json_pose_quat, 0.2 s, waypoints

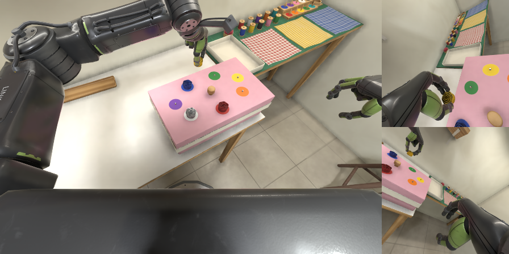R 343 -420 218, 26 1 -96, 93 25 26, 43, tips 15 18 124, 24 76 125, 6 76 125, -10 40 66, -21 39 59. L 551 -30 208, 0 0 -100, -96 27 0, 26, tips 16 -26 124, 23 -67 125, 6 -68 125, -10 -43 56, -22 -42 51. Base. Head 0 62. Camera 86 -3 569, 47 0 -88, 0 -100 0
{"right": {"position": [0.343, -0.420, 0.218], "rotation": [0.101, 0.605, 0.785, 0.086], "gripper": 0.043, "thumb": [0.015, 0.018, 0.124], "index": [0.024, 0.076, 0.125], "middle": [0.006, 0.076, 0.125], "ring": [-0.010, 0.040, 0.066], "little": [-0.021, 0.039, 0.059]}, "left": {"position": [0.551, -0.030, 0.208], "rotation": [0.001, 0.606, -0.796, 0.001], "gripper": 0.026, "thumb": [0.016, -0.026, 0.124], "index": [0.023, -0.067, 0.125], "middle": [0.006, -0.068, 0.125], "ring": [-0.010, -0.043, 0.056], "little": [-0.022, -0.042, 0.051]}, "base": [0.000, 0.000, 0.000], "head": [-0.002, 1.080]}

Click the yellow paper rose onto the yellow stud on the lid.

{"right": {"rotation": [0.102, 0.604, 0.785, 0.086], "little": [-0.021, 0.040, 0.059]}, "left": {"position": [0.550, -0.068, 0.205], "rotation": [-0.003, 0.595, -0.804, 0.003], "gripper": 0.011, "thumb": [0.019, -0.060, 0.110], "index": [0.022, -0.051, 0.120], "middle": [0.006, -0.051, 0.119], "ring": [-0.011, -0.042, 0.056]}}
